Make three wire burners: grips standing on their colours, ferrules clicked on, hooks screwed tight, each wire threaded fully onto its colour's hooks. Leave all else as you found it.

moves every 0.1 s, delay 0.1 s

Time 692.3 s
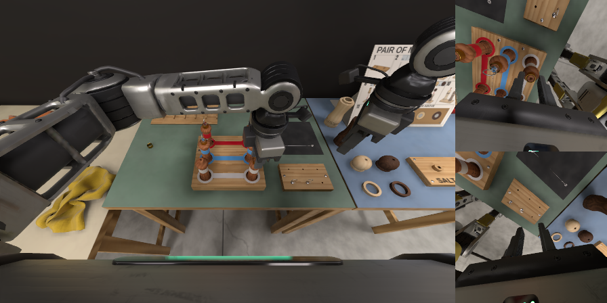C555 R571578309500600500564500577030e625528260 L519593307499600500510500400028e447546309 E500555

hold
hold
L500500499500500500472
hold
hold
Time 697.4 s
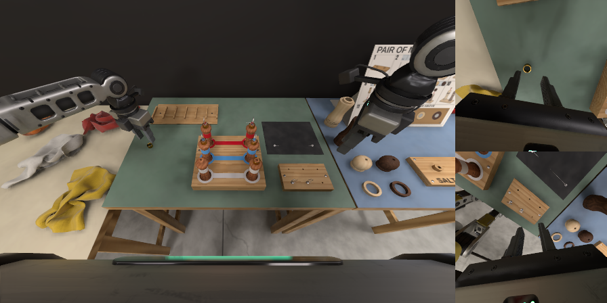C555 R571578309500600500564500577030e625528260 L422613344501600500594499467042e387547282 E500555

L497502501
hold
hold
hold
L501506500
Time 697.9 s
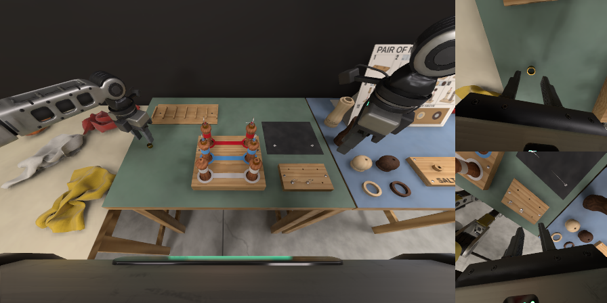C555 R571578309500600500564500577030e625528260 L421614344500600500595500468042e387547282 E500555

L501514501
L500521501
L500522500
L501517500
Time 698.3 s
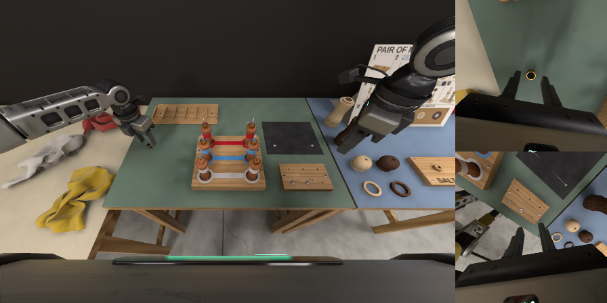C555 R571578309500600500564500577030e625528260 L421621344500600500595500468042e388550282 E500555

L500511500
L500505500
hold
hold
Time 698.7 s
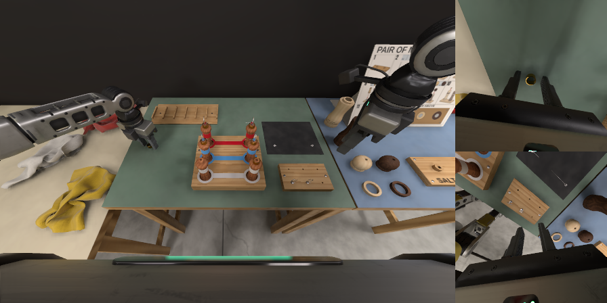C555 R571578309500600500564500577030e625528260 L422624344500600500595500468042e389551282 E500555

L500500500500500500460
L500500500500500500460
L500500500500500500470
hold
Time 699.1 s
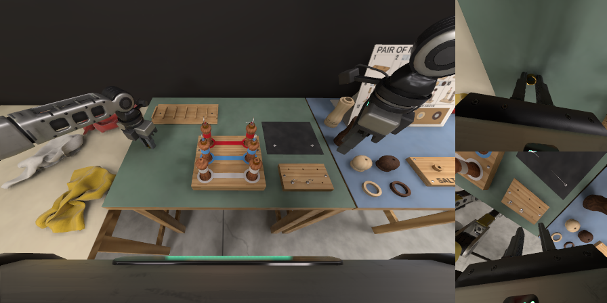C555 R571578309500600500564500577030e625528260 L422624344500600500595500468019e389551282 E500555

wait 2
L500495500
L502488499500502500500
L508480495500507500500
L517475489500513500500
L528474483500520500500
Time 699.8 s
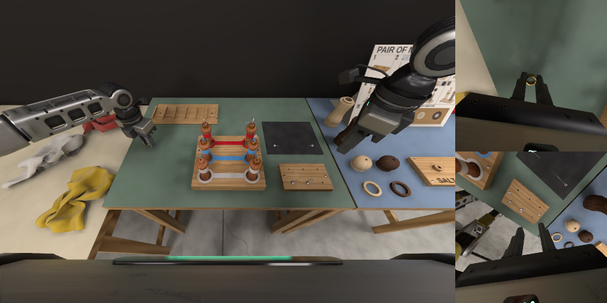C555 R571578309500600500564500577030e625528260 L424618342500600500592500461019e387549282 E500555

L536474478499525500500
L540475476499528500500
L541475475500529500500
L541475474500530500500e507492511
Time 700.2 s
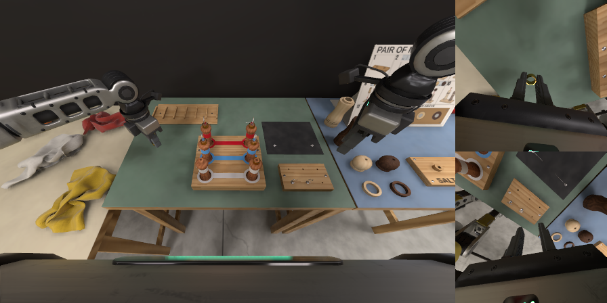C555 R571578309500600500564500577030e625528260 L437608334500600500575500434019e387547283 E500555

L541476474499530500500e511491515
L541476475499529500500
L541476475499529500500
L541475475500529500500
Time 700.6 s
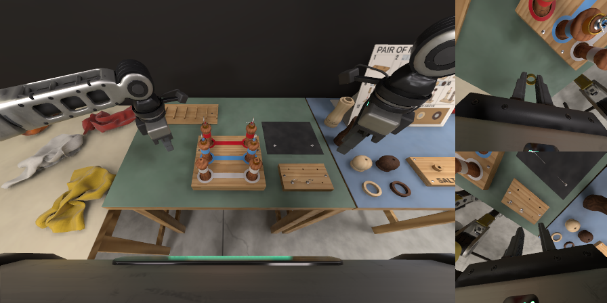C555 R571578309500600500564500577030e625528260 L457596322499600500535500406019e394543291 E500555

L541476475500529500500
L540479476499529499500
L537483478499527499500
L529489482500520500500
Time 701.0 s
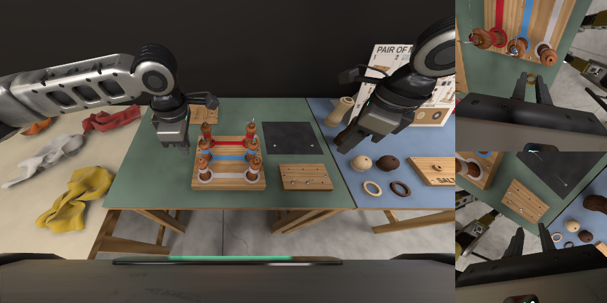C555 R571578309500600500564500577030e625528260 L472587313500600500497500400019e402541298 E500555

L519494488500513500500
L509498494
L503500499500502500500
L500500500
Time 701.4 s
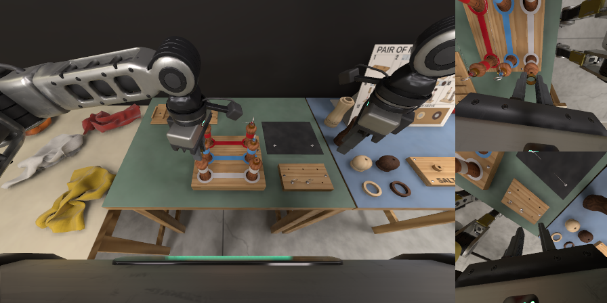C555 R571578309500600500564500577030e625528260 L481584307500600500476500403019e410540302 E500555

L500500500500500500500
hold
hold
L499505500
L499510500
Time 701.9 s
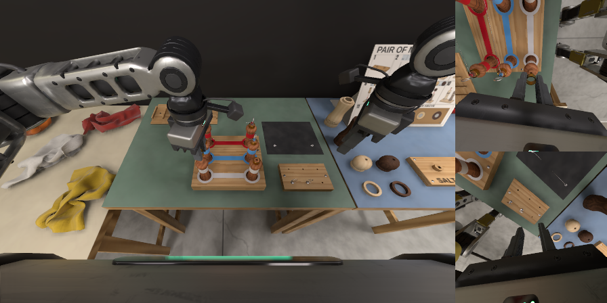C555 R571578309500600500564500577030e625528260 L481584307500600500475500403019e410540302 E500555

L499513500500500499500
L499515500
L499514500
L500512500
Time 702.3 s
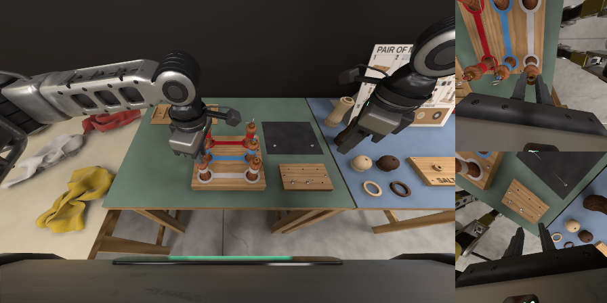C555 R571578309500600500564500577030e625528260 L481590307500600500475500403019e409544301 E500555

L500508500
L500506500
hold
hold
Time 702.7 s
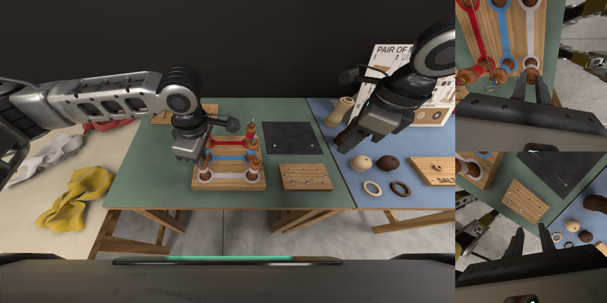C555 R571578309500600500564500577030e625528260 L481593307501600500475500403019e409545301 E500555

hold
L500502500499500500510
L500502500499500500508
L500502500500500500500
hold
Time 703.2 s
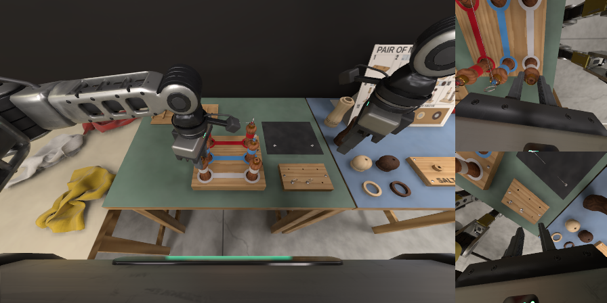C555 R571578309500600500564500577030e625528260 L481593307500600499475500403027e409545301 E500555

L500495500
L499486500
L499485500
hold
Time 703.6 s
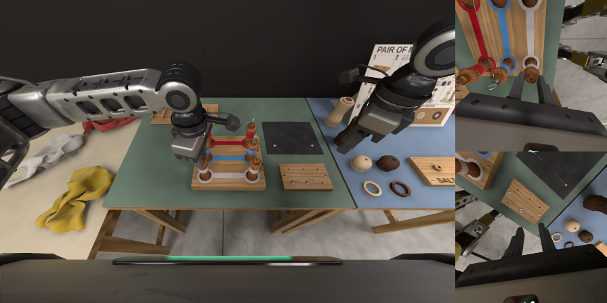C555 R571578309500600500564500577030e625528260 L481590307501600500475500403027e409543301 E500555

L500500500500500500485
hold
L500504500
L500508500
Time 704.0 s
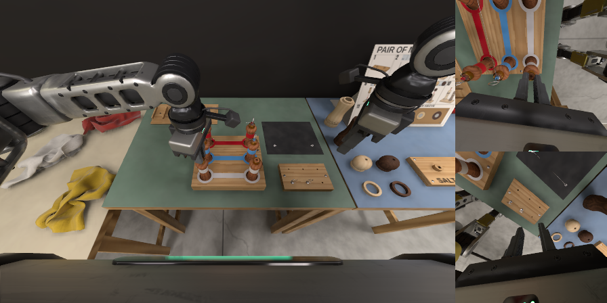C555 R571578309500600500564500577030e625528260 L481589307501600500475500403012e409543301 E500555

L500511500
L500513500e500503499
L500516500
L499519500
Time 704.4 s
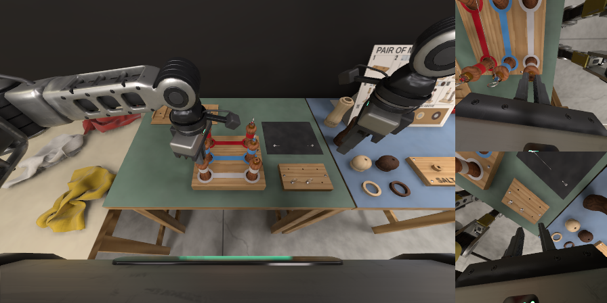C555 R571579309500600500564500577030e625529261 L481591308501600501475501403012e409543302 E500555

L499520500
hold
hold
L500509500
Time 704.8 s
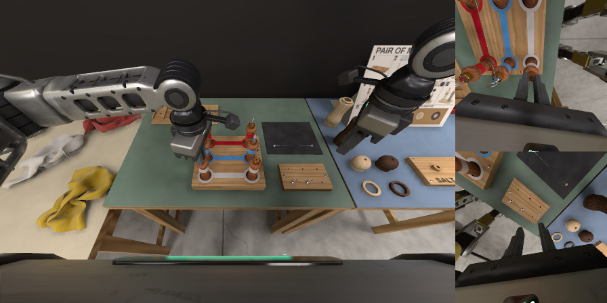C555 R571579309500600500564500577030e625529261 L481591308501600501475501403012e409543302 E500555

L500500500499500500516
L500497500
L500497500500500500500
hold
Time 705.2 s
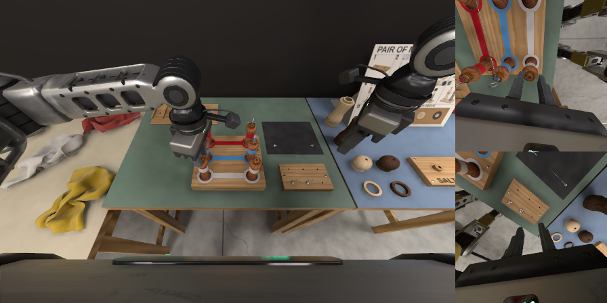C555 R571578309500600500564500577030e625528260 L481590307500600500475500403028e409543301 E500555

L500501500
L500505500
L500509500
L500508500
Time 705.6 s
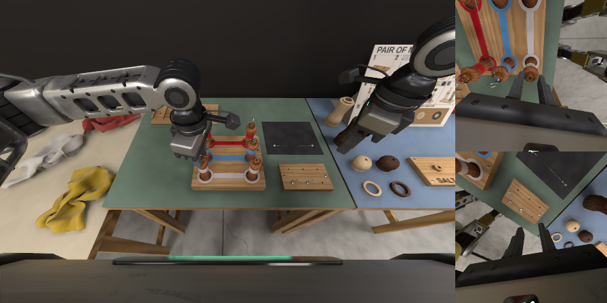C555 R571578309500600500564500577030e625528260 L481592307500600500475500403028e409544301 E500555

L500505500
hold
L500501500
L500501500500500500472
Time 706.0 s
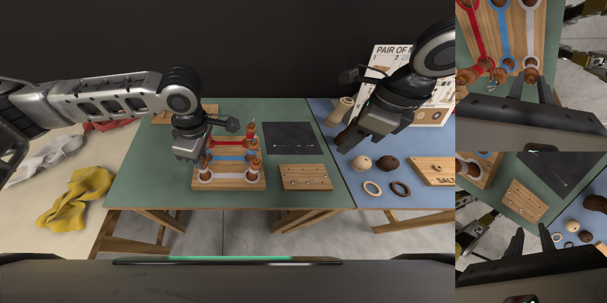C555 R571578309500600500564500577030e625528260 L481593307500600500475500403028e409544301 E500555

hold
L500500500
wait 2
L500497500
L500495500
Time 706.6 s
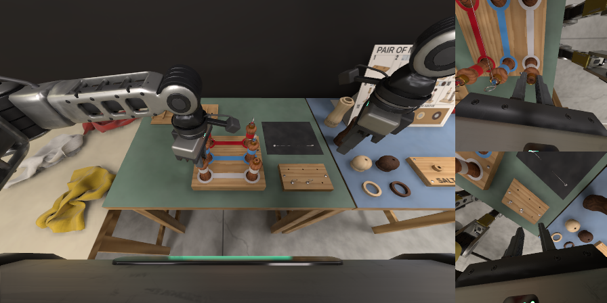C555 R571578309500600500564500577030e625528260 L481593307500600500475500403019e409544301 E500555

L500496500
L500498500
hold
hold
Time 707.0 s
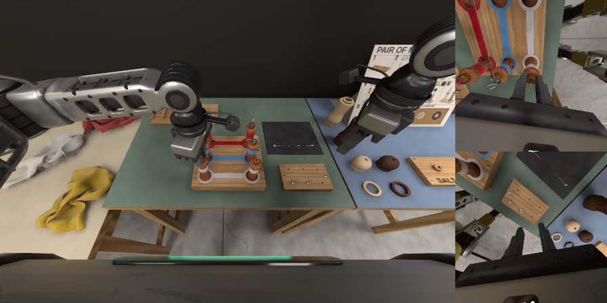C555 R571578309500600500564500577030e625528260 L481592307500600500475500403019e409544301 E500555

hold
L500503500
L500505500
hold
L500501500500500500510
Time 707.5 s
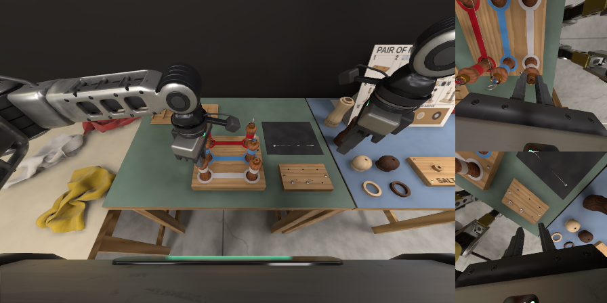C555 R571578309500600500564500577030e625528260 L481593307500600500475500403019e409544301 E500555

L500500500500500500509
hold
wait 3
L500496499
L500491499
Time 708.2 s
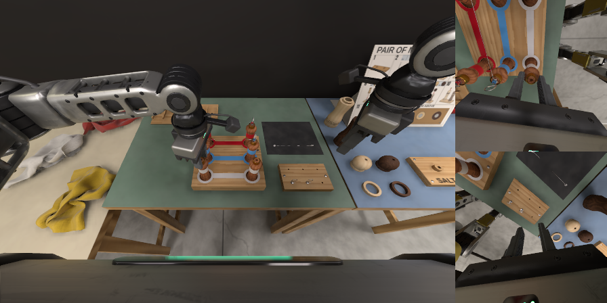C555 R571578309500600500564500577030e625528260 L481593307500600500475500403028e409544301 E500555

L500485500
L500481500
L500482500
L500487500
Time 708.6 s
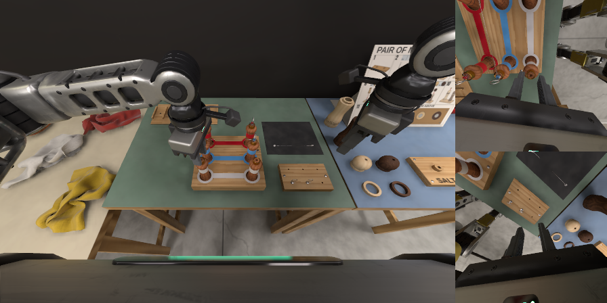C555 R571578309500600500564500577030e625528260 L481586307500600500475500403028e409541302 E500555

L500493500
hold
hold
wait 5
B496500500
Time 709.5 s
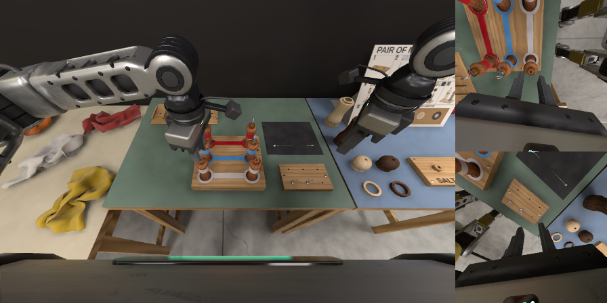C555 R571578309500600500564500577030e625528260 L481584307500600500475500403028e409540302 E500555

B484500500
L501500499 B468500500
B455500500
B450500500
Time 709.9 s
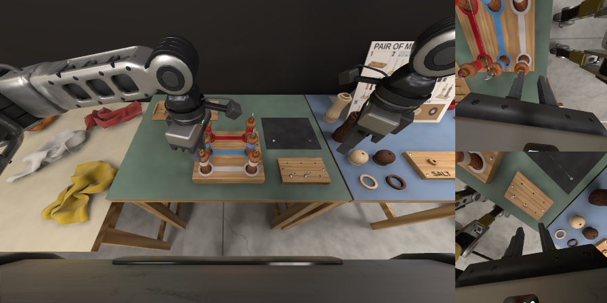C555 R571579309500600499564500577030e625528260 L481584307500600500475500403028e410540302 E500555

B455500500
B467500500
B484500500
hold
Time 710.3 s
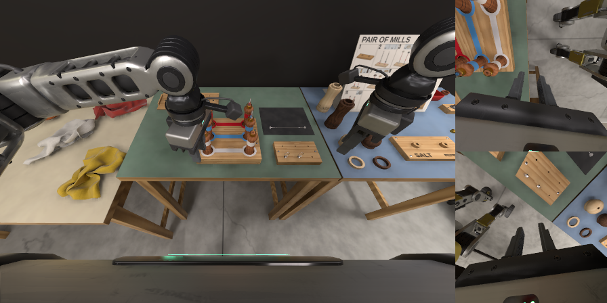C555 R571578309500600500564500577030e625529261 L481584307500600500475500403028e410540303 E500555

hold
hold
hold
hold
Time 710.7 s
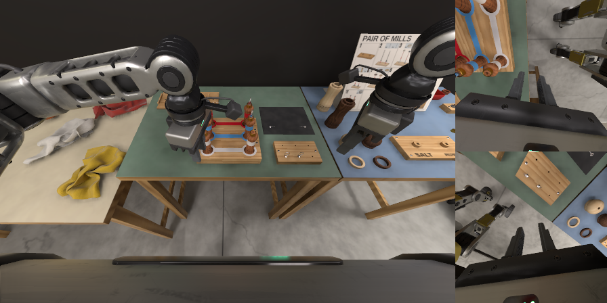C555 R571578309500600500564500577030e625528260 L481584307500600500475500403028e410540302 E500555

hold
R499505504500496500494 L505503503501496495522
R497511508500490500500 L512506506503491490500
R495520514499482500500 L521510511505484482500
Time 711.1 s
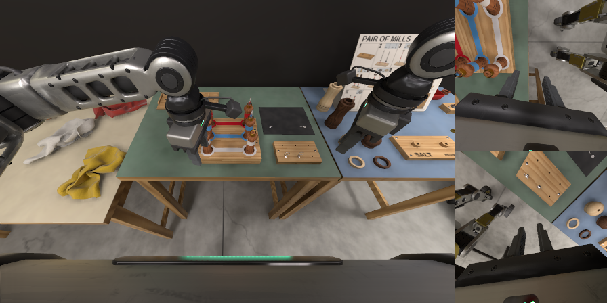C555 R571581310500600500559500581024e624529262 L483585308507600502481503402050e408542301 E500555

R493528520499476500500 L529513516507479475500
R491533525499471500500 L533515519508475470500
R491535527499468501500 L535516521509472467500
R491534526499469501500 L535515522510471466500
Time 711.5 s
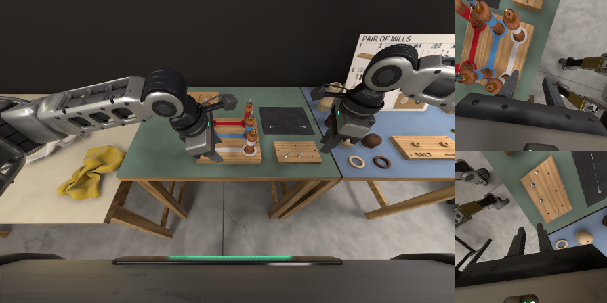C555 R568592319500600497528502596024e621532269 L495590315538591518515514402050e404550296 E500555

R492531523499472500500 L534513522510472466500
R494523517500479500500 L531512521509473468500
R496515511500487500500 L527511519508476471500
R499507505500494500500e497498505 L521507514507482477500
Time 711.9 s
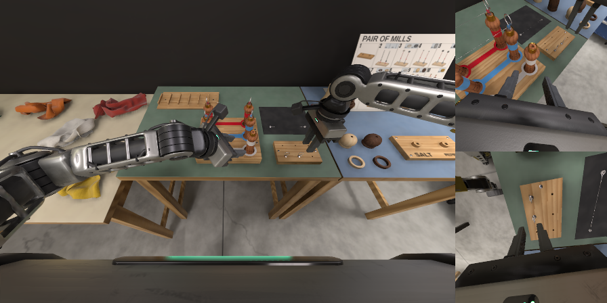C555 R565604328501600496490504599024e615538279 L510597325562558552561506421050e406575282 E500555

Re499496502 L513505509505487485500
L506503505502493492500
hold
hold
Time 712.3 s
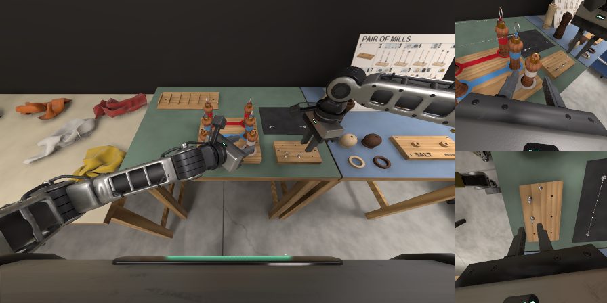C555 R565605328501600496489504599024e614537280 L513598327563547562570500429050e410584275 E500555

hold
R500506500501499500500 L502501502
R500513500 L505503505
R500519500 L509506508
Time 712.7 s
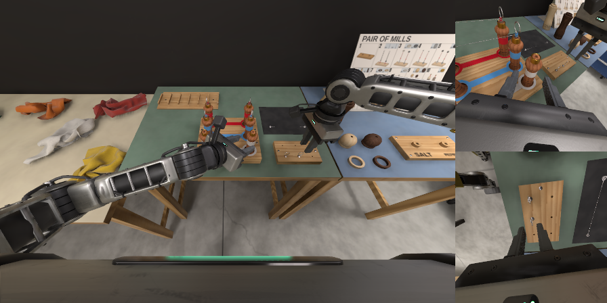C555 R565607328501600497488503599024e614537280 L514599328563547562570500429050e410584275 E500555

R499520500 L512508511
R499516500 L513509512501500500500
R500510500 L512509512
R500505500 L509507509
